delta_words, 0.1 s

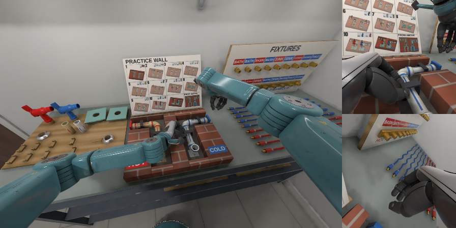R 251 410 491, 3 100 -1, 96 -2 28, 11, tips 16 34 124, 24 60 125, 7 60 125. L 65 453 354, 70 66 27, 22 16 -96, 5, tips 16 -33 124, 16 -59 125, 7 -45 63. Base. Head 0 43. Camera 507, 0 68 73, 100 0 0

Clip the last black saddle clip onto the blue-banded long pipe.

R right 0 open 1t500500500i500500500m500499500 L down 1 open 1t500500500i500499500m500500500
